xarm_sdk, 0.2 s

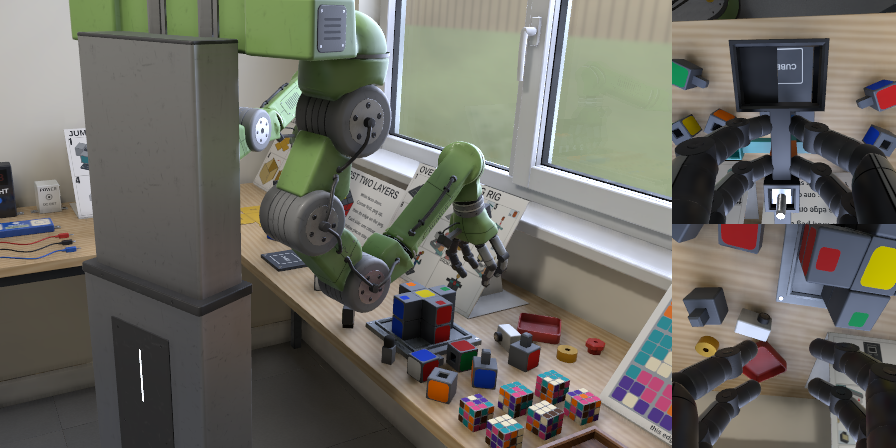R 448 -294 167, 33 -9 -94, 25 97 0, 40, tips 18 -28 147, 18 28 147, -18 28 147, -18 -28 146. L 617 297 225, -4 -2 -100, 47 88 -4, 9, tips 19 10 146, 18 -15 146, -18 -14 146, -18 11 145. Base. Camera -777 -801 680, 78 55 -31, 59 -81 3
right.set_servo_cartesian([447.9, -294.0, 167.0, -179.8, 19.9, 165.5])
right.set_gripper_position(272)
right.move_thumb(18.3, -28.2, 146.8)
right.move_index(18.4, 28.1, 146.5)
right.move_middle(-18.4, 27.9, 146.9)
right.move_ring(-18.4, -28.1, 146.1)
left.set_servo_cartesian([617.2, 297.3, 225.3, -177.8, -1.1, 152.0])
left.set_gripper_position(60)
left.move_thumb(18.6, 9.5, 146.0)
left.move_index(18.4, -15.4, 146.1)
left.move_middle(-18.4, -14.0, 145.7)
left.move_ring(-18.4, 11.1, 145.3)
base.move(0.0, 0.0, 0.0)

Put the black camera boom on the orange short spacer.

right.set_servo_cartesian([460.0, -312.4, 160.5, -180.4, 18.2, 164.3])
right.set_gripper_position(356)
right.move_thumb(18.3, -35.2, 146.8)
right.move_index(18.4, 35.1, 146.5)
right.move_middle(-18.4, 36.0, 146.9)
right.move_ring(-18.4, -35.1, 147.1)
left.set_servo_cartesian([617.3, 297.3, 225.5, -177.7, -1.2, 152.0])
left.set_gripper_position(0)
left.move_thumb(18.6, 8.5, 146.0)
left.move_index(18.4, -14.4, 146.1)
left.move_middle(-18.4, -13.0, 145.7)
left.move_ring(-18.4, 10.1, 145.3)
